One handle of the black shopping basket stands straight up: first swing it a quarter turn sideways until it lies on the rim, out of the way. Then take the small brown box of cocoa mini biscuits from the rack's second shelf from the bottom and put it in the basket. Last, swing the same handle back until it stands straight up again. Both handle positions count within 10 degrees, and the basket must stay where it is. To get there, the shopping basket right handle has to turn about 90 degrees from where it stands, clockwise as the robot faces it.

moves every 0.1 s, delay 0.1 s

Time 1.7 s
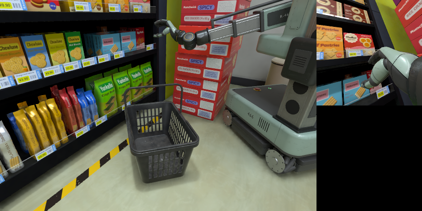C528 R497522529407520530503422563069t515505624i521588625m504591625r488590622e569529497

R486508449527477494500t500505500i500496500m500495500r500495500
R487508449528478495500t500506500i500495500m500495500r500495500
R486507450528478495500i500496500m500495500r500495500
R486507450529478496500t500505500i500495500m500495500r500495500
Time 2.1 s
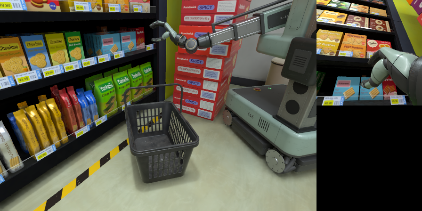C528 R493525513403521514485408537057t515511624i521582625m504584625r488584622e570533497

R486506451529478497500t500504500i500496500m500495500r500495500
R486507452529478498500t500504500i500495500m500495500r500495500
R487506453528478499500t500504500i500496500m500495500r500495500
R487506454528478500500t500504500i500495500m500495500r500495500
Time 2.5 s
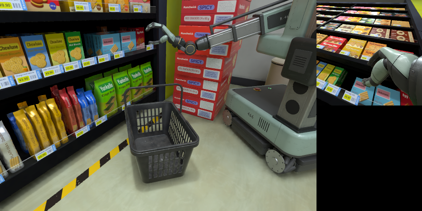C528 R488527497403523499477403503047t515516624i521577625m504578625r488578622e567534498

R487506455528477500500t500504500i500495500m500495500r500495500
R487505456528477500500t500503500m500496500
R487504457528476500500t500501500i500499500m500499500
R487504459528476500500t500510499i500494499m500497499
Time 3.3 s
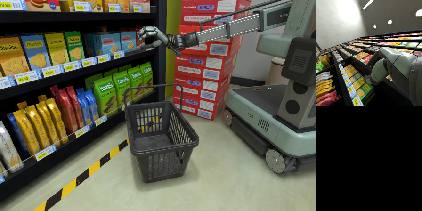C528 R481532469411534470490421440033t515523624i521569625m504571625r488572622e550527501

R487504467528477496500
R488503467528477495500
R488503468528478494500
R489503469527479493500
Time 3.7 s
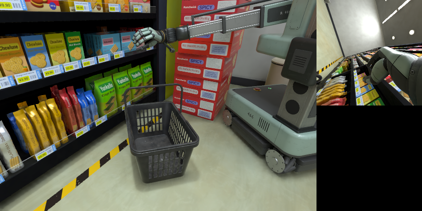C528 R477535458421548462504442419035t515522625i521571625m504571625r488572622e536518499

R490502471525482493500
R492502474522485494500
R494500480517488495500
R496499487511492497500
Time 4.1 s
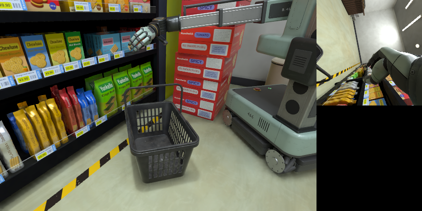C528 R474536449432563463517464408035t515522625i521571625m504571625r488572622e525508492

hold
hold
R500499500
hold
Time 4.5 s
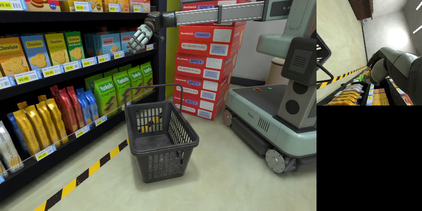C528 R473537447436567464521470407035t515522625i521571625m504571625r488572622e522506490

hold
hold
hold
R500498501
R501497501
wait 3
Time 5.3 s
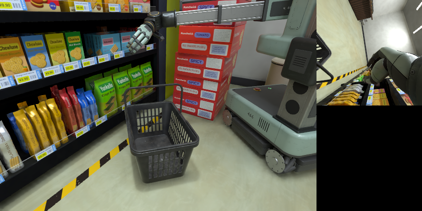C528 R473536447436567464521470407035t515522625i521571625m504571625r488572622e523505490

hold
R500501500
R500506500e498507499
R500515500e498516500
R500524501e499525499
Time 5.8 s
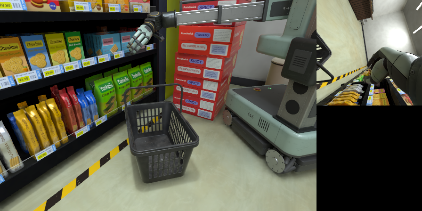C528 R473538447436567464521470407035t515522625i521571625m504571625r488572622e522507490

R500529501e499530500
R500530501e499531500
R501528501e499529499
R501528501e499529500
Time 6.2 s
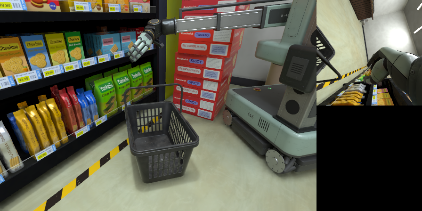C528 R473547447436567464521470407035t515522625i521571625m504571625r488572622e522516490

R501529501e499530500
R500528501e499530500
R500529500e499531499
R500529500e499531499
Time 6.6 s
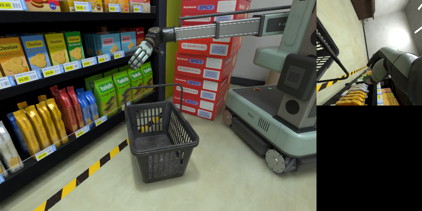C528 R473557447436567464521470407035t515522625i521571625m504571625r488572622e522525491

R501529500e499530499
R501525501e500527500
R501517501e500519500
R500509501
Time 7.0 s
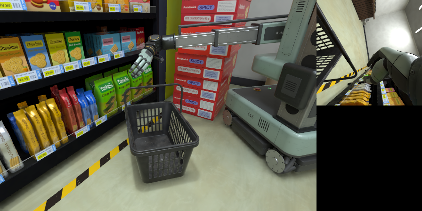C528 R473565447436567464521470407035t515522625i521571625m504571625r488572622e523534490

hold
hold
hold
hold
R501507496t500501499i500499500m500499500r500499500
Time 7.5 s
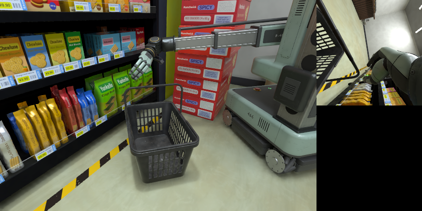C528 R473566447436567464521470407035t515522625i521571625m504571625r488572622e522535491

R502516492501500500500t500503499m500498500r500498500
R503525489i500500501m499500500r500497500
R503529489t500506500i500498500m500499500r500495500
R503528490t500500501i500499500m500499500r500499500
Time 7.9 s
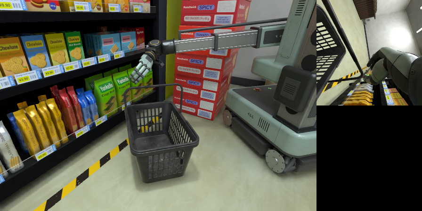C528 R474572444436568464521471407031t515525624i521571626m504571625r488569622e523540488

R503525491t500502501i500495500m500495500r500497500
R502518494t500504500i500495500m500495500r500495500
Rt500506500i500495500m500495500
Rt500506500i500494500m500495500r500495500
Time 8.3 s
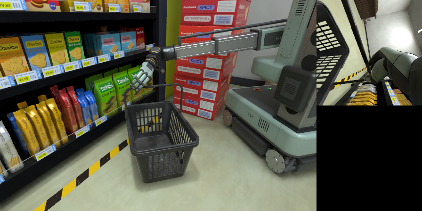C528 R474579442436568464521471407021t515529625i521565626m504565625r488564622e523546486

R500500502t500504500i500494500m500495500r500495500
R498500510t500505500i500494500m500495500r500495500
R496501521t500505500i500494500m500495500r500495500
R492504535t500505500i500494500m500495500r500495500
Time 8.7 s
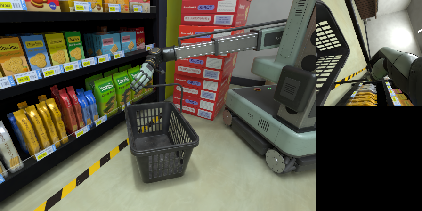C528 R474579444436568464521471407009t515535625i521558626m504560626r488558622e523546488

R489508545t500505500i500494500m500495500r500495500
R487514552t499505500i500494500m500494500r500495500
R488520553t499506500m500494500r500496500
R488526552t500503499i500497499m500499499r500495500
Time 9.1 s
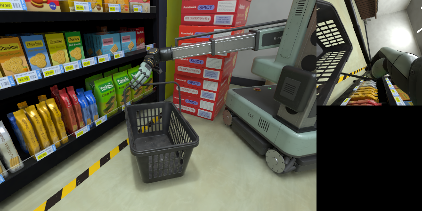C528 R471583458436568464521471407000t515539625i521552626m504555627r488552622e519550500

R489531549t501507497i500496498m500498498r500496500
R489537545t501506497
R490541541t500508497i500495498m500495498
R492545535t500509497
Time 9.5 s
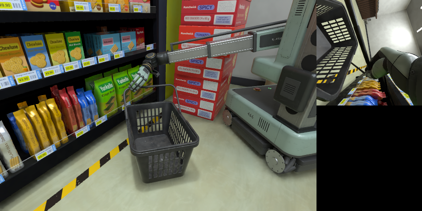C528 R467594472436568464522471407000t516540624i521551625m503555626r488549622e515559513

R493549531t500510497i499494498r500499499
R495549525m501495498
R496548520t500507498i499496499m501496499
R497540513t500502499i500499499m500499499r500499500
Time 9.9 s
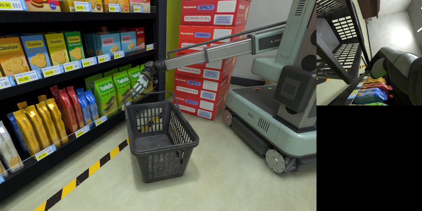C528 R465609481435567464522471407000t516540625i521550625m504555626r487550622e513573520

R498532508t500499500i501500500m499500500r500500501
R499520504i501501500m499501500r500501500
Rt500499500i500501500
Ri500502500m500501500r500502500
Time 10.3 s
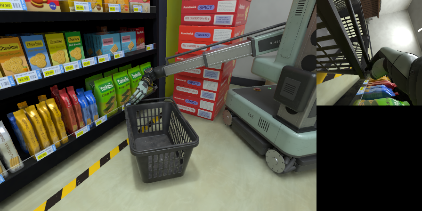C528 R465617483435567464521471407000t515539624i522552626m503557627r487550622e512580522

Rt501496500i500503500m500502499r500504500
R500501500t501491500i500509500m501506498r500509500
Rt501485500i500511500m501510498r501515499
Rt502479500i499513500m501510499r501514499
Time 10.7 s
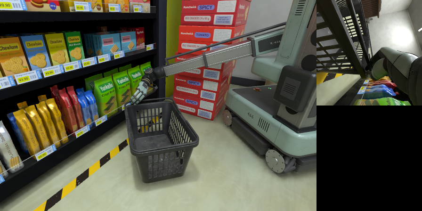C528 R465618483435568464521471407009t514537623i522559625m503563625r487559622e512581522

Rt503479501m501506500r500510500
Rt501492501m500502501
Rt499502501i500502500
Rt499506500m500499500
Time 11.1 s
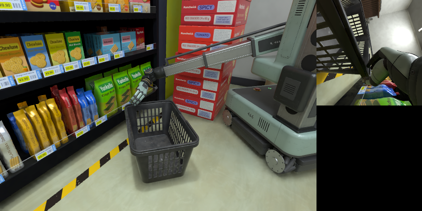C528 R465618483436568464521471407034t516520624i521568625m504569625r487569622e512581522

R500497499
Rt500503500
hold
hold
